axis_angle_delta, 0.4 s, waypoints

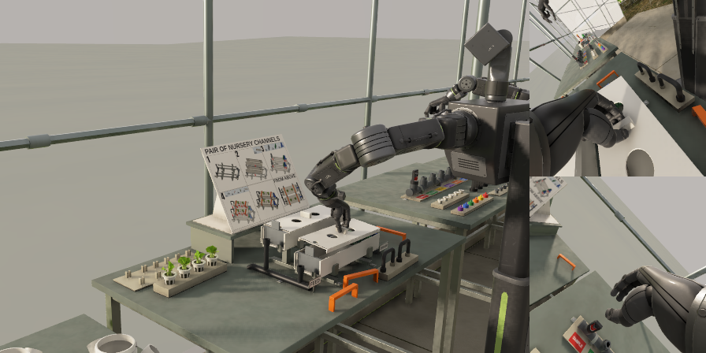R 523 -379 1222, 13 5 -99, 93 34 14, 20, tips 12 23 105, 20 56 105, 5 56 105, -8 34 55, -18 33 49. L 318 364 959, -11 -1 -99, -18 98 1, 7, tips 12 -29 104, 19 -48 105, 5 -49 105, -8 -36 47, -18 -35 42. Base. Camera -839 1624 1545, 75 -61 -24, -63 -78 2

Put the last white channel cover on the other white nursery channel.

right position: 0.0 -0.1 -0.1; rotation: -0.27 0.43 0.86 0.5; gripper: 1.9; thumb: 0.0 0.0 0.0; middle: 0.0 0.0 0.0; ring: 0.0 0.0 -0.1; little: 0.1 0.0 -0.1
left position: 0.0 -0.3 -1.4; rotation: -0.80 0.09 0.60 1.2; gripper: 0.0; thumb: 0.1 -1.5 -0.5; index: -0.1 0.7 -0.3; middle: -0.1 0.8 -0.4; ring: 0.0 0.0 0.0; little: 0.1 0.0 0.0
base: 0.0 0.0 0.0
